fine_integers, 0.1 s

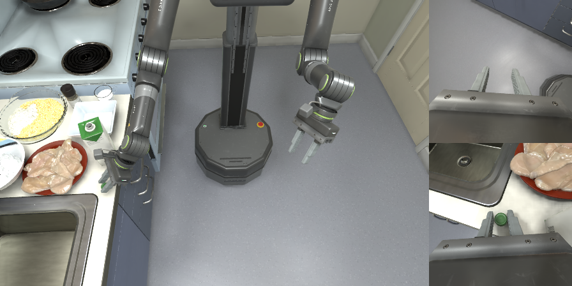R 622 -516 27, 29 -65 -71, -91 -40 0, 27. L 621 100 195, 42 -31 -85, -84 -48 -24, 44. Camera 1013 -157 869, -54 2 -84, 3 100 0
62161,-51622,2651,21541,-14013,8908,2652,62065,9995,19502,25293,-15840,8424,4405

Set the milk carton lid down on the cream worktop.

62165,-51552,1827,21563,-14019,8917,2392,62051,9970,19522,25288,-15837,8433,4405
